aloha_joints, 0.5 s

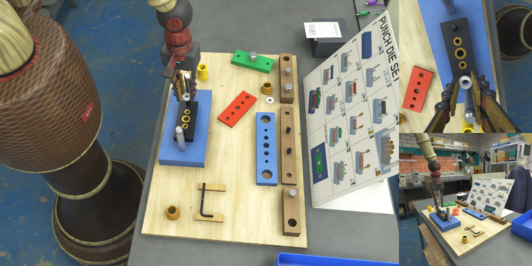R joints -17 10 54 96 0 19 -73, 455 132 985, 1 0 -100, -100 -1 -1, 22. Torso joints 427. Base. Camera 714 -472 1774, -19 51 -84, 96 28 -5
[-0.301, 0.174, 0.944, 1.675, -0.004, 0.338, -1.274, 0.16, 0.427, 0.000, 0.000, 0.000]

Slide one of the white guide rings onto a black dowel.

[-0.303, 0.176, 0.941, 1.672, -0.005, 0.342, -1.272, 0.09, 0.427, 0.000, 0.000, 0.000]
